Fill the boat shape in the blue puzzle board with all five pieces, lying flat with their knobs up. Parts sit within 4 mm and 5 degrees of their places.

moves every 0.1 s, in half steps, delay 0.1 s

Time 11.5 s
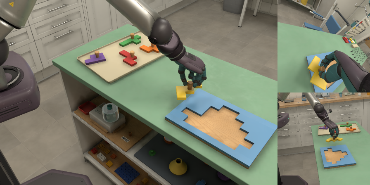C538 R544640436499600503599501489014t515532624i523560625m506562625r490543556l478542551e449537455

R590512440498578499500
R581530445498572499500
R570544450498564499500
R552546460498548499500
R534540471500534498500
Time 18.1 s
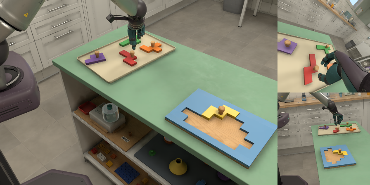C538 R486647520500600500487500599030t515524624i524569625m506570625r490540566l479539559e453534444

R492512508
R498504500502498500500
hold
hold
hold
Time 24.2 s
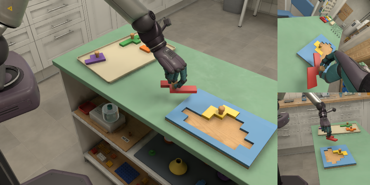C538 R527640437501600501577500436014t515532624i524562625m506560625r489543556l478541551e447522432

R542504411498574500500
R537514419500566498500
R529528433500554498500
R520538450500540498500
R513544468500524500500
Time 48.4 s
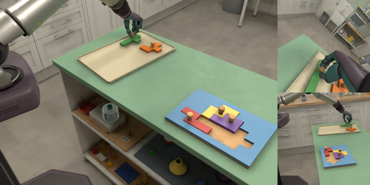C538 R485653565499600500565500576015t514530625i524560626m506560625r490540561l479540555e450555469

R499436496t502511497i499493498r500501497l500500498
R500438498l500500498e495472487
R500458498r500501497l500500498
Rt502511497i498492497m500497499l500501498
Rr500501498
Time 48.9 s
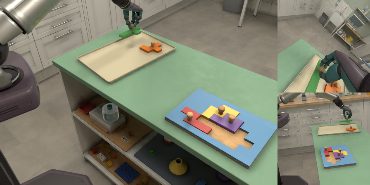C538 R485643565500600500565500576014t514531624i525560626m506560625r490541558l478541552e449550466

hold
Rt502512497r500501499l500501499
Rr500501499
R503490489500502500500i498491497
R508478475500506500500t503512496
R519474454500512500500t503513496
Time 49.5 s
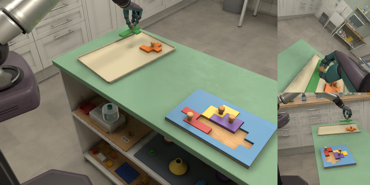C538 R485642564499600500566500575014t514531624i525560626m506559625r490543556l478542551e449548465

R532480428500520500500
R542490405500526500500
R551496388500530500500
R554498377500534500500e486446462
R557498372500536500500
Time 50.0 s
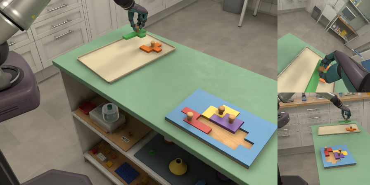C538 R494639545500600500579500561014t514531624i525560626m506559625r490543556l478542551e448538457

R557498372500536500500
R557498372500536500500
R559498372500536500500
R557498374500536500500e490472469
R557498372500536498500
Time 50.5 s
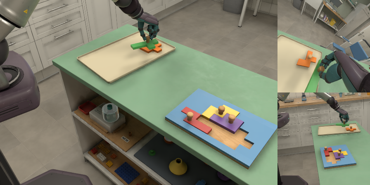C538 R507639518500600501592500538014t514531624i525560626m506559625r490543556l478542551e446529449

R555498373500534498500
R557496372500534500500
R557498372500536500500
R557498372500536500500
R557500374500536500500e510494473
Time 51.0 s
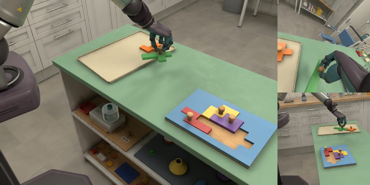C538 R519639492500600501599499513014t514531624i525560626m506559625r490543556l478542551e446525442

R557498374500536500500i497490497m500497500
R557498374500536500500
R555498373500536498500
R557498372498534499500
R555498375500534500500
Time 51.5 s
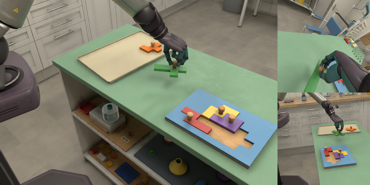C538 R531639467501600501599499489014t514531624i523561626m506559626r490543556l478542551e448525436

R557498374500536500500e524512463
R555500373500536500500e524516465
R555498375500536498500e526518465
R555498375500536498500e529522460
R555498375500536498500e533526457
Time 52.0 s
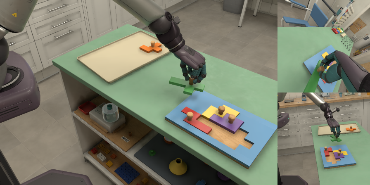C538 R544639438502600501592499461014t514531624i523561626m506559626r490543556l478542551e454528426

R555500375500536500500e533530457
R557498374500536500500e534534456
R553504380500534500500
R547512391500530498500
R538526412500524498500
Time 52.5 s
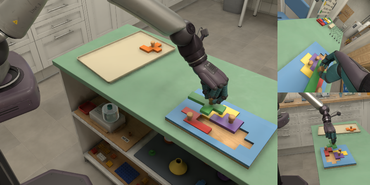C538 R557640412502600501579499439014t514531624i523561626m506559626r490543556l478542551e462535416

R528538437500518498500
R517544461
R507542480
R500532492
R498518499500502498500
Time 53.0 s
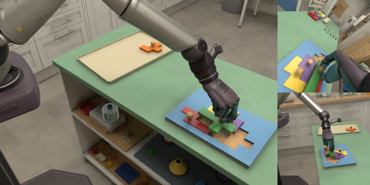C538 R561649403502600500574499433014t514531624i523561626m506559626r490543556l478542551e467543414

R498508500
R498504500
R498500500500500500500
hold
hold
hold
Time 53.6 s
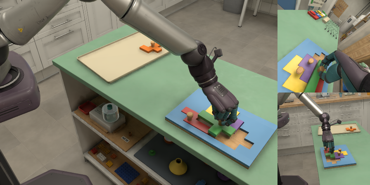C538 R561650403502600500573498432014t514531624i523561626m506559626r490543556l478542551e467544414

hold
R498498500
R497498503
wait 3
R498498500
R498500500496494499500t501512496
R497502503492490500500
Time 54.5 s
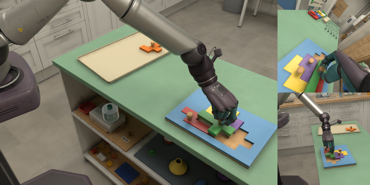C538 R561650404503600500574498432014t514531624i523561626m506559626r490543556l478542551e467544415

R497506503492490500500
R496508501e504508517
R498512499498498499500e504510516
R498512499
R496512501
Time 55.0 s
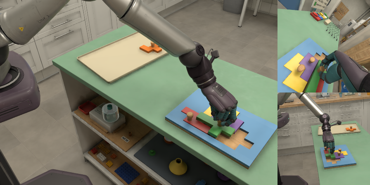C538 R561652404503600496577495436014t514531624i523560626m506559626r490543556l478542551e468545418

R496512501
R496512501
R496510501
hold
hold
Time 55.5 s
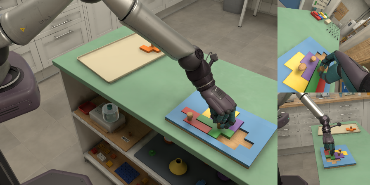C538 R560655404503600496577495436014t514531624i523561626m506559626r490543556l478542551e468547418

R498500500
hold
Rt503512497m501496498
hold
Rt501507499i499494498m500498499
R498498500t500501500i500499500m499500500
Rt500498500i500502500m499502500
Rt500496500i500504500m500504500
R498496500t500492500i500510500m500510500r500499502l500499501
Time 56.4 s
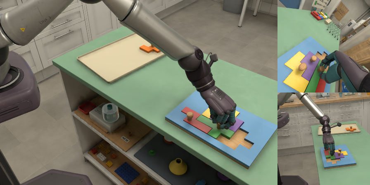C538 R560655404503600496577495436017t514529624i524562627m506561626r490543556l478542551e468547418

R498492500t501494500i500509499r500499504l500499502
R498484499t501498500i500504499m500505500l501498505
R498472499r500499506l501499503
R495460505i500499500l501498504
R491452521500498500500i500499500r500499505l501498503
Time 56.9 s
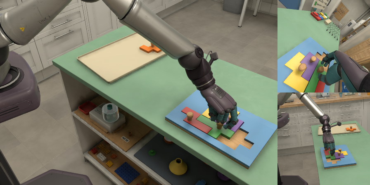C538 R560653404503600496577495436032t515524624i524570625m506570626r490541561l478540555e468545418

R482452544500494500500r500500502
R473460573500490500500r500500502l500500502
R464472596500488502500e474466544
R457484616500486502500e473472556
R453492625500484502500e474478560
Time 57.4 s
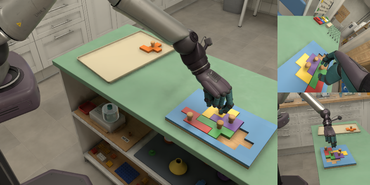C538 R557644415503600496580495440031t515524624i524570625m506570626r490540566l479539559e463538421

R450496632502484501500l500500501e473482558
R448498632502484501500
R448498632502484501500
R450498632500482500500
R450500632500482502500
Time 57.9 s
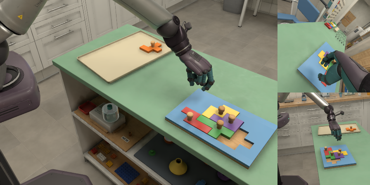C538 R546644443503600498586497449031t515524624i524570625m506570626r490540566l478539560e457534434

R450500632500484502500e479502555
R450498632502484501500e479504555
R451498634502484501500
R450498632500484502500
R450500632500484502500
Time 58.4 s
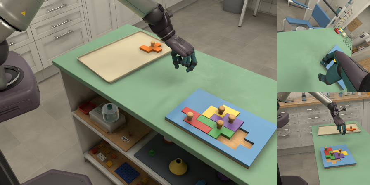C538 R535644474502600499592498462031t515524624i524570625m506570626r490540566l478539560e452534447

R450500632500482500500
R452498631502482500500e482522554
R452498631502482501500e482526554
R450498632502484501500
R450498632500484502500
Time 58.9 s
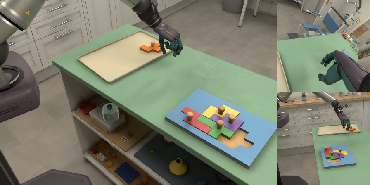C538 R526644500501600499596498473031t515524624i524570625m506570626r490540566l478539560e449537456

R450498632500484502500
R452498629500484502500
R453502625502484501500
R458508613502486500500
R465516593502488500500e483554549
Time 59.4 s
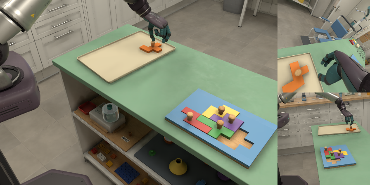C538 R516644529500600499599500484031t515524624i524570625m506570626r490540566l478539560e446546467

R474522568502490500500
R482522542
R490516519
hold
R500502500
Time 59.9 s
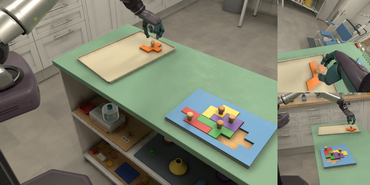C538 R510648544500600500600500490031t515524624i524570625m506570626r490540566l478539560e444555474

hold
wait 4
R499498496
R500498494
hold
hold
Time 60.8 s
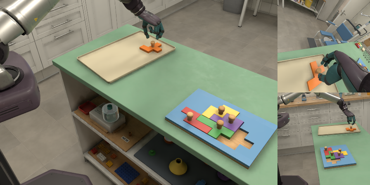C538 R510649544500600500600500491031t515524624i524570625m506570626r490540566l478539560e444555474

hold
hold
R499510494
R499522494
R499534494
R499536496t500505500i500495500m500494500
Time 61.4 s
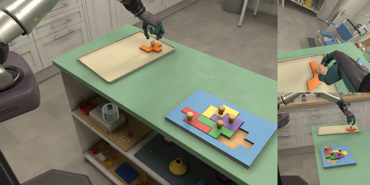C538 R510651543500600500600500491031t515524624i524570625m506570626r490540566l478539560e444557475

R499528496
R499518496t500505500i500495500m500494500
Rt500504500i500494500m500494500
Rt500504500i500495500m500494500
Rt500502500m500494500
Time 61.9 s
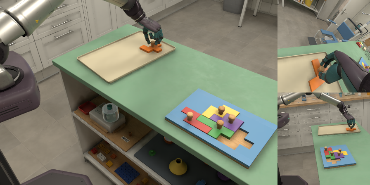C538 R510656543500600500600500491017t515530625i524563626m506561626r490540566l478539560e445559475

Rt500503499m500498499
Rt501507498i499496499m500498498r500500499l500501499
R500498498t501512497i499495498m500496497r500500497l501500497
R500488498t501509497i499496498m500497498l501501497
R500476498t501509498i499495499m500496499r500500497
R500456498i499494499r500500497l501500498
R499444496l500500498
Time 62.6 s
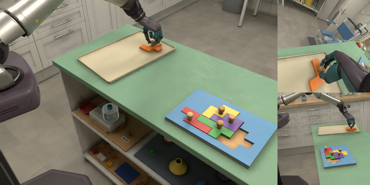C538 R510654543500600500600500490015t515531624i524562626m506560626r490541563l479540557e444557475

R499436496m500496498r500500497l500500498
R499440496
R500458498r500500497l500501498
R500478498
R500492498499500502500
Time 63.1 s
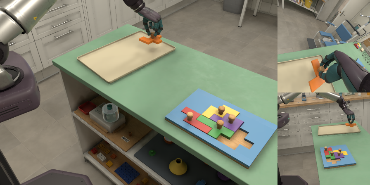C538 R510643543500600500600500491015t515530624i524561626m506559625r491540559l479540553e444552472

Rr499501499l500501498
hold
hold
R504484483r500501499e497484495
R512474466
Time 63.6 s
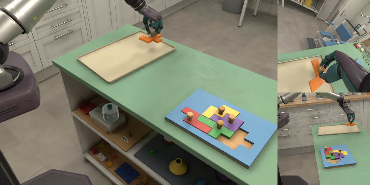C538 R510643543499600499600501491015t515530624i524561626m506559625r490541557l478542551e444552472

R524474440
R533486416502500500500
R542494395
R547496383502498500500
R548498377e518456438
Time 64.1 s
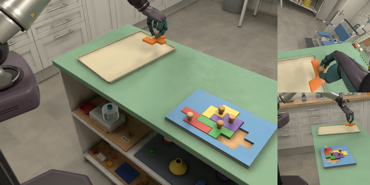C538 R517639528500600500600500491015t515530624i524561626m506559625r490542556l478542551e447541462

R549498374e514460441
R549498374
R551498372
R551498372
R549498372
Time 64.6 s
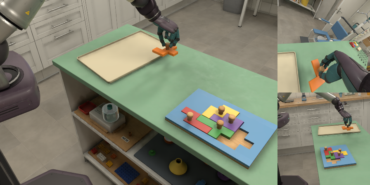C538 R528639501500600501600500492015t515530624i524561626m506559625r490542556l478542551e450534448

R549498374500498500500
R549498374e518486438
R549498374
R549498374
R549498374502500500500
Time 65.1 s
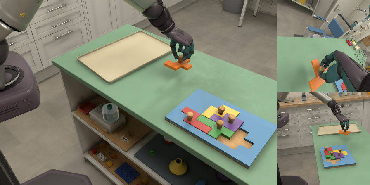C538 R538639475500600501600500493015t515530624i524561626m506559625r490542556l478542551e455531434

R549498374
R549498374
R549498374e519512421
R549498374e519516417
R549498374501498498500t501510497m500497499r500501500e519520413
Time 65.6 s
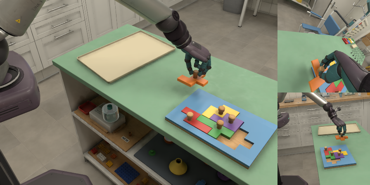C538 R548639451500600501600501493015t515530624i524561626m506559625r490542556l478542551e458531420

R549498374e518526405
R549498374e517532403
R548498377e515540402
R550498376e513546402
R547498375i499494498r500501499e509552405
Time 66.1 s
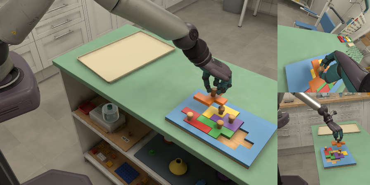C538 R559639424500600502600500494015t515531624i524561626m506560626r490543557l478542551e462537400

R548500377502498500500e508558409
R544506386
R537518402
R527532425t501511498
R518542448t501511497
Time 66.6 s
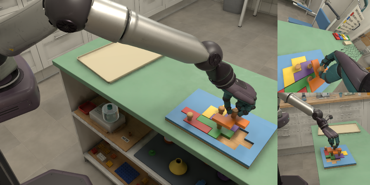C538 R570641399500600503600500494015t515531624i524561626m506560626r490543556l478542551e464549382

R510542473m500496498
R503538487t502511497i499493497
R500526498
R498514500
R496506501
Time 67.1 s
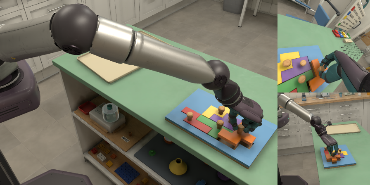C538 R573649392500600503600500494014t515531624i524561625m506560625r490543556l478542551e466558378

Rt501512497
Rm500495498
hold
R498498500
hold
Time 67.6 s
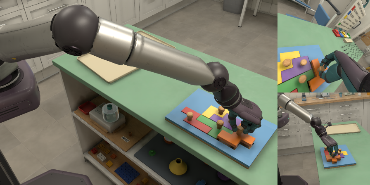C538 R573650392500600503600500494014t515531624i524561625m507560625r490543556l478542551e466558378

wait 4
R497496503
R495496503
hold
hold
Rt502512496
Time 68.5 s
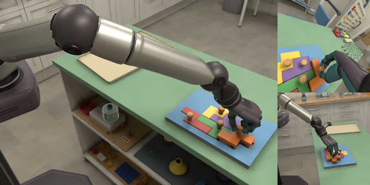C538 R572650393500600503600500494014t515531624i524561625m507560625r490543556l478542551e466558378

R498498500
hold
R498500500496502501500
R498502500493504504500
R499504502493504504500
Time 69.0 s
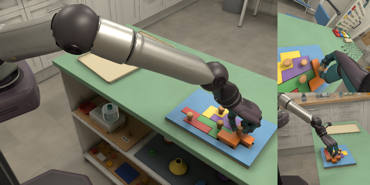C538 R572651393500600501600500494014t515531624i524561625m507560625r490543556l478542551e467558378

R499506502495502503500
R498508500
R498510500
R498510500
R498510500
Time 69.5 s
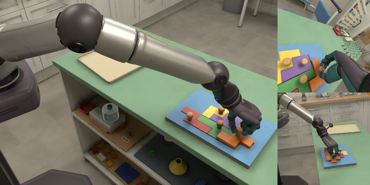C538 R572653393498600499600502492014t515531624i524561625m507560625r490543556l478542551e468559381

R498510500
R496510501
hold
R496502501
hold
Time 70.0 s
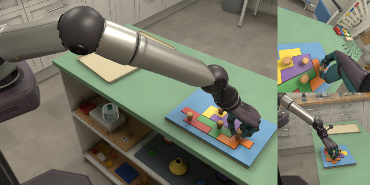C538 R572655393498600499600502493014t515531624i524561625m507560625r490543556l478542551e468560381

hold
Rt501506498i499497499m500498499
Rt500501500i500501500m500500501
R498496500t500498500i500502500m500502500
Rt500496500i500504500m500504500
R498494500t500493500i500507500m500510499r500499502l500499501
R498490500r500498505l501497503
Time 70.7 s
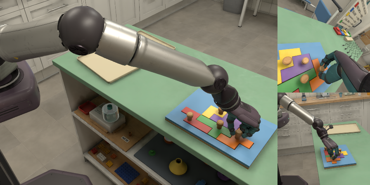C538 R572655393498600499600502493021t515527624i524564625m507563625r490543556l478542551e468560381

R498478500t500498500m500505500r500499504l500498505
R496462501t500496500i500505500m500505500r500497504l500499503e493476506
R492436502t500493500i499508500m500508500r500498504l500500502
R486414501l501500502
R472396503r500500502
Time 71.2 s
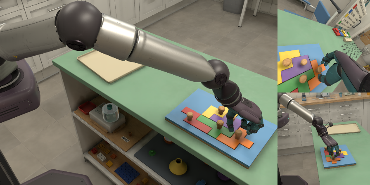C538 R572648393498600499600502493041t515519624i524575625m507575625r490540563l478539556e466554381

R454386505r500500502l500500502
R430390507l500500502
R408402511e424390500
R390422513r500501501l500500501
R380442513l500500501
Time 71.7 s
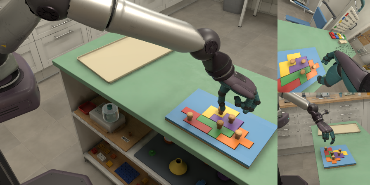C538 R560626394499600498600501492046t515516624i523577625m507578625r490540565l479539559e452532380

R386464512
R403480510
R438492507
hold
hold
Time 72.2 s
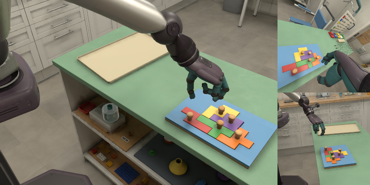C538 R541619396499600498600501493046t515516624i523577625m507578625r490540566l478539560e440520382

hold
hold
hold
hold
hold
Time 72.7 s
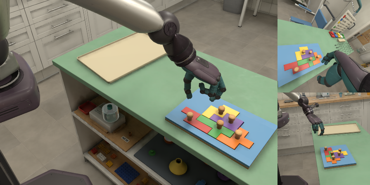C538 R540620396498600499600502492046t515516624i523577625m507578625r490540566l478539560e439520382

hold
hold
hold
hold
hold
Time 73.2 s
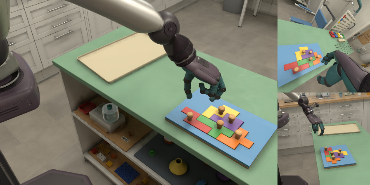C538 R540620396498600499600502493046t515516624i523577625m507578625r490540566l478539560e439520382

done
